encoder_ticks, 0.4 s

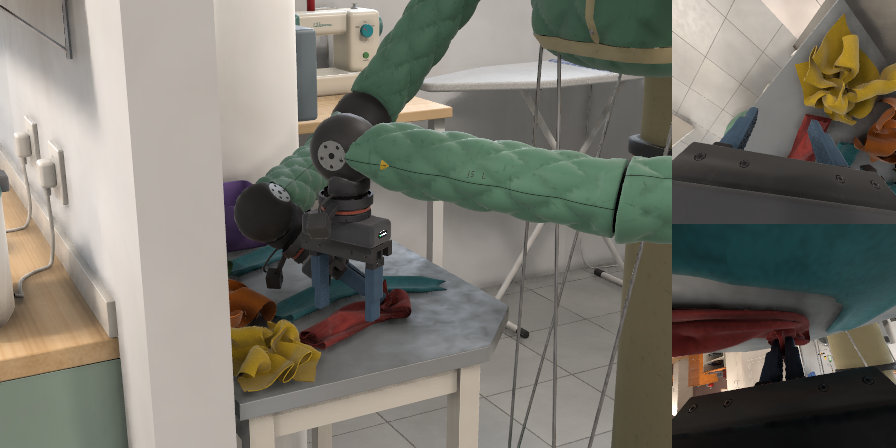R joints 30 19 -56 85 85 -100 81, 555 53 31, -70 36 -62, -45 -89 0, 6. L joints 31 38 -51 106 47 -95 78, 671 193 85, 0 0 -100, 47 -88 0, 70. Torso joints 893. Base. Camera 1179 1256 560, -40 -87 -30, -90 43 -2
2391,2259,1413,3019,3020,907,2964,6,2402,2485,1464,3254,2587,967,2936,70,893,0,0,2048

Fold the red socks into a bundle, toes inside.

2398,2258,1414,3008,3019,905,2957,24,2402,2485,1464,3255,2587,967,2936,70,893,0,0,2048
